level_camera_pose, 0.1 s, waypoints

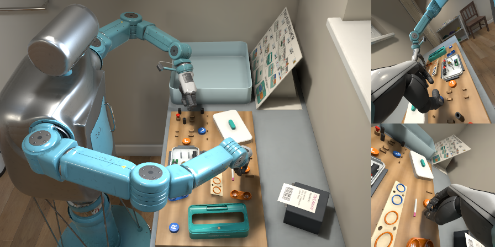R 134 988 821, 0 100 0, 55 0 84, 1, tips 15 39 124, 25 59 126, 6 51 124. L -39 938 1093, -2 97 -25, -37 22 90, 10, tips 18 -29 106, 18 -64 108, 7 -44 74. Base. Camera 1067, -3 68 73, 100 5 0
R533747455500600500555500584001t500500500i500500500m500500500 L490734523498597475463522590010t500500500i500500500m500500500 B500500500

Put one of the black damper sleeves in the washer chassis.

R518742457500600500555500584000t503516494i497487495m500496498 L490734523499597476463521590010t501500500i500501500m500500499
